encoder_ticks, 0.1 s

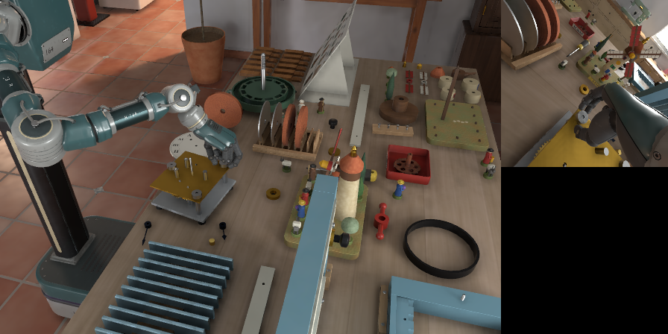R joints 60 38 -71 93 39 -66 50, 627 -101 897, -1 -1 -100, 99 11 -1, 29, tips 15 25 124, 23 69 125, 6 69 125, -10 41 66, -21 39 59. Torso joints 732. Base. Camera 952 -994 1622, -21 76 -62, 97 25 -2
2732,2479,1241,3101,2496,1302,2617,29,15,25,124,23,69,125,6,69,125,-10,41,66,-21,39,59,732,0,0,2048

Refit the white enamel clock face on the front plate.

2754,2486,1254,3121,2518,1270,2610,22,15,27,124,24,65,125,6,64,125,-10,41,66,-21,39,59,733,0,0,2048
